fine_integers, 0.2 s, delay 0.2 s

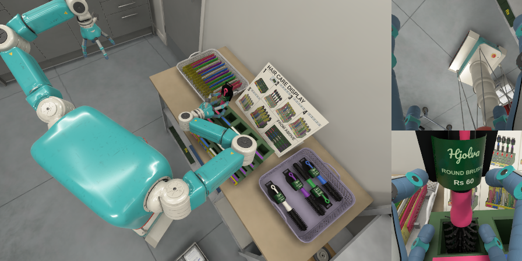R 552 -170 200, 93 -34 -10, -31 -63 -72, 76, tips 0 -44 123, 44 0 123, 0 45 123, -45 0 123. L 401 457 317, 1 -1 -100, 96 -30 1, 126, tips 0 73 123, 73 0 123, 0 -73 123, -73 0 123. Base. Camera -6 -357 981, 40 23 -89, 56 -83 4
55225,-17001,19959,-17878,11609,-18763,7594,0,-4449,12333,4445,0,12311,0,4485,12325,-4496,0,12314,40125,45707,31734,25197,18586,-19,12610,0,7273,12312,7279,0,12308,0,-7278,12309,-7280,0,12308,0,0,0

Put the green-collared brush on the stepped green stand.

52207,-16376,20874,-18295,11188,-18139,7595,0,-4467,12333,4396,0,12311,0,4447,12324,-4528,0,12312,40128,45707,31733,25197,18586,-16,12610,0,7273,12312,7279,0,12308,0,-7278,12309,-7280,0,12308,0,-1,0
